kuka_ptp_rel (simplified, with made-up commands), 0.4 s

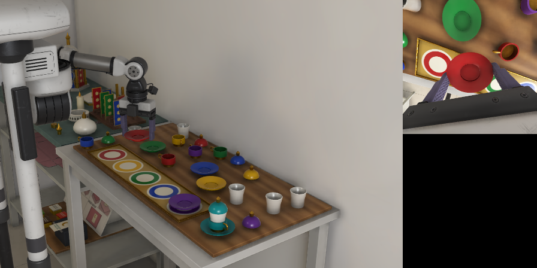R joints -86 98 92 129 85 83 104, 587 137 867, 0 0 -100, 55 -83 0, 88. Torso joints 599. Base. Camera -272 -1380 1555, 55 75 -37, 81 -59 1

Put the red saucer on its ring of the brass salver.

PTP_REL {A1 -12.41, A2 -2.01, A3 4.36, A4 0.73, A5 4.45, A6 -2.48, A7 10.40}
GRIP(84.0)
